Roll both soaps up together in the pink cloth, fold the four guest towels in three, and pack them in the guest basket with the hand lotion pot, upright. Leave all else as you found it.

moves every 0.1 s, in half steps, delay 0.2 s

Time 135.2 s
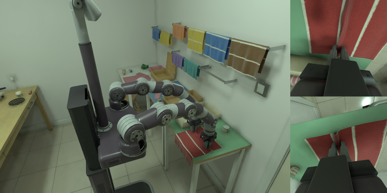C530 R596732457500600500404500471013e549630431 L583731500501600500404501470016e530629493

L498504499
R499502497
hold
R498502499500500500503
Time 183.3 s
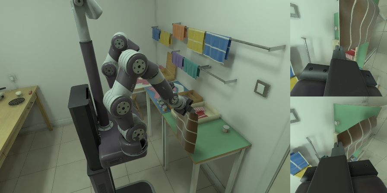C530 R563644444562568540443573463002e489552397 L550644486573568502432574498002e466550483

hold
hold
hold
hold
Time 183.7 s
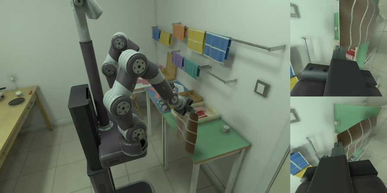C530 R563644444562568540443573463002e489552397 L550644486573568502432574498002e466550483

R498500499 L497500501
R492512499499500502500 L493512501501500503500
R487526501498498504500e520498513 L487526501500500504500
R484544502498498505500e537500525 L482544501499500506500e526512501
R481558503496498505500e546508534 L482556501499498506500e537520501
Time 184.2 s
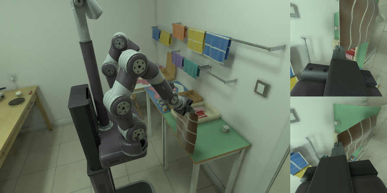C530 R562645444561568539442573463002e490552398 L549645486573568502432573498002e467550483

R486566502495498507500e548520534 L486564502500498509500e550526500
R493564501495498507500e552524536 L490564502500500509500e560524502
R497566501497498507500 L497566501500500509500e566532503
R504564502498500505500 L504564502499498508500
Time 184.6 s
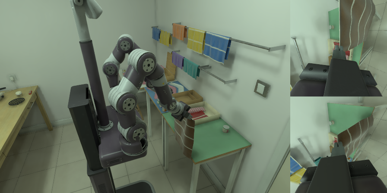C530 R559657444558572538440570460002e499554404 L546657486569572503428569498002e475553483

R510564502496502505500 L509564504499498506500
R512562503495502507500 L511562505499500506500
R515562505495502507500 L514562504501500507500
R517562505495502507500 L517562505500498509500
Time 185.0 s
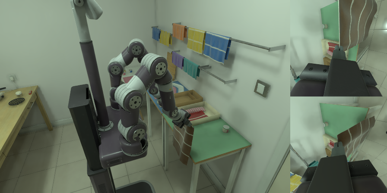C530 R560671445555576536437566458002e510561412 L547671487565576503424565497002e489561484

R524558506497502507500 L523558508500498509500
R529554508497502507500 L529554508499498508500
R536548512495502507500 L535548511499496508500
R541544511495502507500 L541544511500496509500
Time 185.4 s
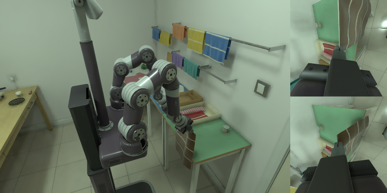C530 R565686446550580533432560457002e523574419 L552686489559580503420560496002e504574486

R545540513495504507500 L543540512500498509500
R546538514495504507500 L545540513499498508500
R548536515497504507500 L548536515499496506500
R548536515497502507500 L548536515501496507500
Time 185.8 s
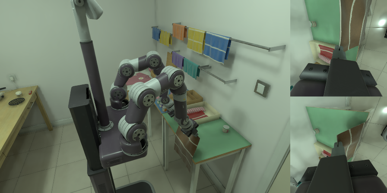C530 R573695449547583529429555456002e529580422 L560695491554584504416555494002e511580487

R548534515495502507500 L548534515500498509500
R548534515495504507500 L546534514499498508500
R548534515497504507500 L548534515499498508500
R550532515497502507500 L548534515499498508500
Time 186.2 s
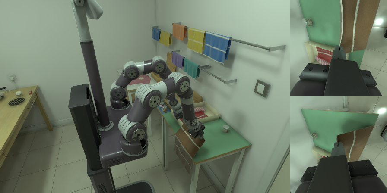C530 R585705452542587524424549456002e538591426 L572705495548587505413549492002e519591489

R550532515495502507500 L548534515499498508500
R550532515495502507500 L551532514499496508500
R550530515497502507500 L551532514500498509500
R552530516497502507500 L550530515500498509500
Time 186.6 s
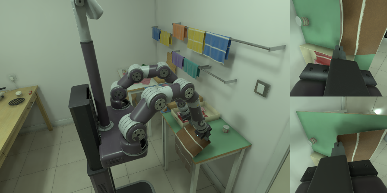C530 R595712455538590521421543456002e543599427 L581712498543590505410543490002e524599491

R552528516497502507500 L550530515499498508500
R552526516495502507500 L550528515499498508500
R548522515495502507500 L546524514499498508500
R541518511497502507500 L541518511499498506500
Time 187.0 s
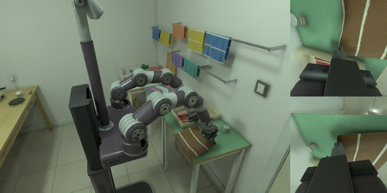C530 R606720459532593518418537456002e548611428 L593720501536593505408537488002e529611492

R531512509 L532512507500500504500
R519508506499502502500 L522508505499500502500
R507502503 L509502504
hold
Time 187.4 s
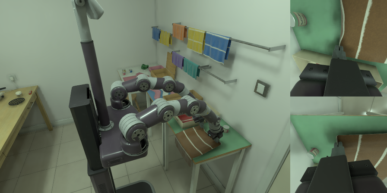C530 R616725462527595515415531456002e551626429 L602725504530595505406531487002e532626493

L498496499500500500500
R498498499
L498498499
hold
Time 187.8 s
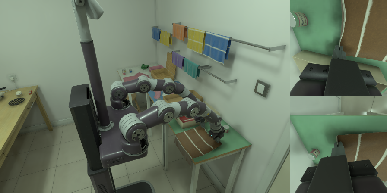C530 R616725462527595514415531457002e551627429 L603725504530595504406530487002e532627494

hold
hold
R496496498 L496496498
R495496498 L495496498
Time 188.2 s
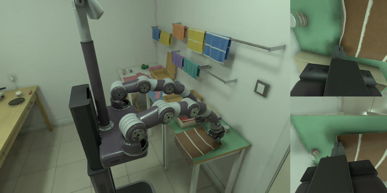C530 R616725462527595514415531457002e551627429 L603725504530595504406530487002e532627494

hold
hold
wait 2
R498498499500498500510 L498498499500500500505
R500498500500498500508 L500498500500500500508
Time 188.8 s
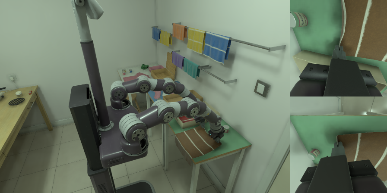C530 R616725462527595514415531457002e551626429 L603725504530595504406530487002e532626494

R500496500
R500496500500500500504 L500496500501498498505
R500494500 L502494501
R500494500500500500508 L502494501500500500504
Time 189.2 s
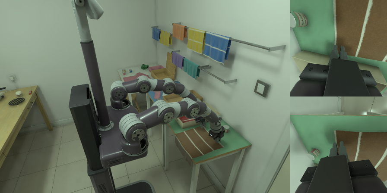C530 R617725462527595514416531456010e551627429 L603725504530595504406530487015e532626494

R500494500 L500494500
R500494500498500499511 L500492500500500500511
R500488500 L500486500
R500480500499500502507 L502480501499500502508
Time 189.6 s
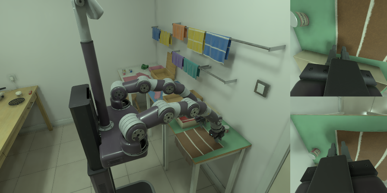C530 R617724462527595514416531456019e551627429 L604724504530595504406530486019e532627494

R500474500498500504500 L502474501
R498472499498500505503 L498474499499500506503
R488474497496500509500 L486476496500500511500
R474480491492500514500 L473480492497500516500
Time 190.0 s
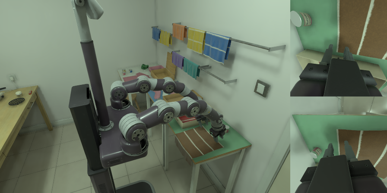C530 R618720463526596513415529456041e552624429 L605720505529596504405529486041e532624494

R454486484489498519500 L453484488497500521500
R439492480489500521500 L439490484497500523500
R437500479491508520500 L436500483497492523500
R443510481493518516500 L441510485496484518500
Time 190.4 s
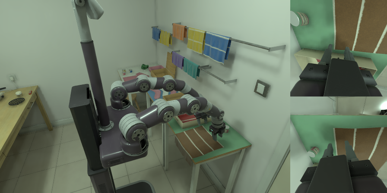C530 R613717461517598508413518454040e551621430 L600717503519598503403519486041e532620493

R453520484494522515500 L451520487497482516500
R462526488495520511500 L461526489496484514500
R472524490496514509500 L471524492498488510500
R479516493498510505500 L479516493499492506500
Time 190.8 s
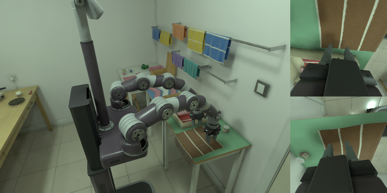C530 R601719457505600502407505463040e550618430 L588719500505600501403506477041e532617492

R488508497 L487508494
R495502498 L493502497499498502500
hold
R498498499499500502500
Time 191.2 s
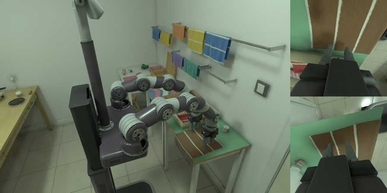C530 R597723456501600500404500470040e550620431 L584723499500600501404500471041e532619492

hold
hold
R495504496 L499502497
R494512493503500499500 L498510495
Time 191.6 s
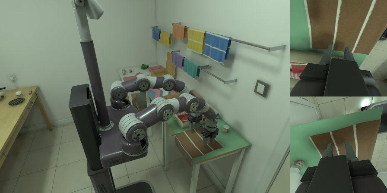C530 R597723456500600499404499470040e550620431 L584723499500600500405500470041e532620492

R493520490 L497518492
R493524490 L495522491501502498500
R492524492 L496520494
R495520496 L497516497
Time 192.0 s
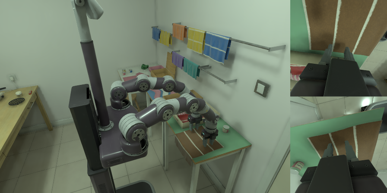C530 R596727455500600500404500470040e550622430 L583727498500600500405500470041e532623491

R496516498 L498512499498500499500
R498512499 L497512501
R498510499 L497508501
R498506499 L498506499
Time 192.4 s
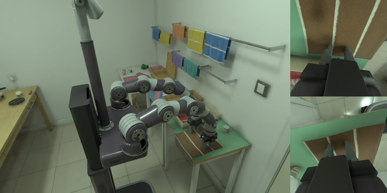C530 R596731454500600500404500470040e551626430 L583730497500600500404500471041e532626491

R498502499 L498502499
R498502499
hold
hold
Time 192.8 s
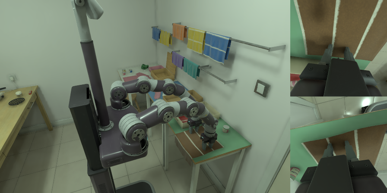C530 R596732454500600500404500470040e551627430 L583731497501600500404500471041e532627491

L498502499
R498502499501500498494 L498502499500500500494
hold
hold
R498502499500500500497
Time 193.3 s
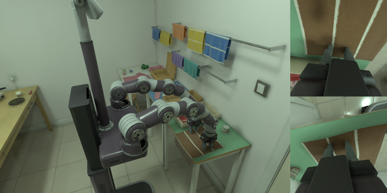C530 R596732454500600500404500470039e551627430 L583731497501600500404501471041e532627491

hold
L496504498500500500497
hold
hold
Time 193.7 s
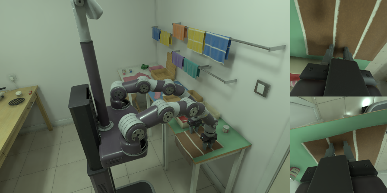C530 R596732454500600500404500470032e551627430 L583731497501600500404501471035e532627491

R498502499500500500494 L496504498500500500494
hold
R498502499501500498497 L496504498500500500497
hold
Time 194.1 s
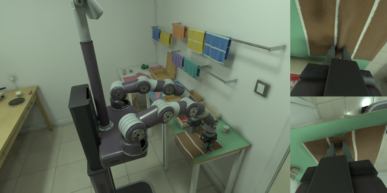C530 R596732454500600500404500470026e551627430 L583731497501600500404501471026e532627491

R498502499500500500500
hold
R498502499500500500494 L498504499499500502494
hold
